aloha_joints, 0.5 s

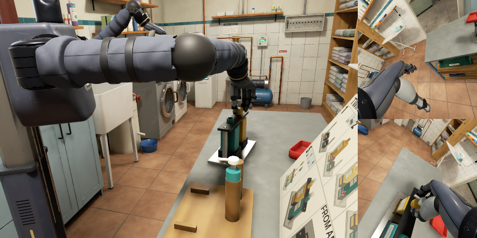R joints 91 27 -95 82 87 -50 11, 620 -29 155, -4 0 -100, 69 73 -3, 25, tips 15 26 124, 21 64 125, 4 66 126, -13 60 122, -28 62 110. L joints 1 84 37 115 86 -93 21, 418 446 346, 0 0 -100, -100 0 0, 96, tips 15 12 123, 21 -106 124, 4 -106 125, -13 -107 122, -28 -104 102. Torso joints 733. Base. Camera 250 -839 425, 18 93 -32, 98 -21 -5
[0.018, 1.464, 0.652, 2.006, 1.502, -1.626, 0.369, 1.00, 0.015, 0.012, 0.123, 0.021, -0.106, 0.124, 0.004, -0.106, 0.125, -0.013, -0.107, 0.122, -0.028, -0.104, 0.102, 1.593, 0.469, -1.667, 1.431, 1.522, -0.878, 0.188, 0.26, 0.015, 0.026, 0.124, 0.021, 0.064, 0.125, 0.004, 0.066, 0.126, -0.013, 0.060, 0.122, -0.028, 0.062, 0.110, 0.733, 0.000, 0.000, 0.000]

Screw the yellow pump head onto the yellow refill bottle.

[0.018, 1.463, 0.652, 2.005, 1.502, -1.626, 0.368, 1.00, 0.015, 0.012, 0.123, 0.021, -0.106, 0.124, 0.004, -0.106, 0.125, -0.013, -0.107, 0.122, -0.028, -0.104, 0.102, 1.657, 0.345, -1.757, 1.531, 1.056, -1.216, 1.374, 0.10, 0.016, 0.035, 0.122, 0.020, 0.060, 0.124, 0.004, 0.062, 0.124, -0.013, 0.061, 0.122, -0.028, 0.062, 0.110, 0.733, 0.000, 0.000, 0.000]
